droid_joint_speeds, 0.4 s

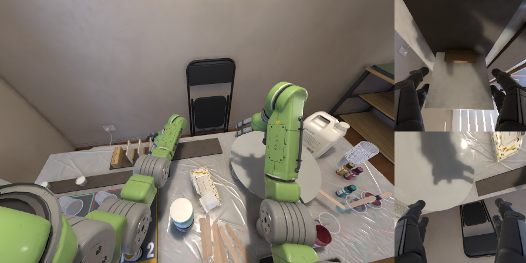R joints -3 -13 91 54 121 146 34, 553 -171 303, 34 2 -94, 0 100 2, 126, tips 18 -74 147, 18 74 147, -18 74 147, -18 -74 147. L joints -2 26 35 21 -1 -121 61, 562 352 67, -22 67 -71, -95 -31 0, 118, tips 19 67 147, 18 -67 147, -18 -67 147, -18 67 147. Torso joints 681. Base. Camera 112 11 785, 65 9 -75, 14 -99 0

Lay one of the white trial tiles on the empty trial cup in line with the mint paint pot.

[0.00, 0.00, 0.00, 0.00, 0.00, 0.00, 0.00, 0.00, 0.000, 0.000, 0.000, 0.000, 0.000, 0.000, 0.000, 0.000, 0.000, 0.000, 0.000, 0.000, 0.00, 0.00, 0.00, 0.00, 0.00, 0.00, 0.00, 0.24, 0.000, -0.031, 0.002, 0.000, 0.029, 0.002, 0.000, 0.029, -0.001, 0.000, -0.031, 0.001, 0.000, 0.000, 0.000, 0.000]
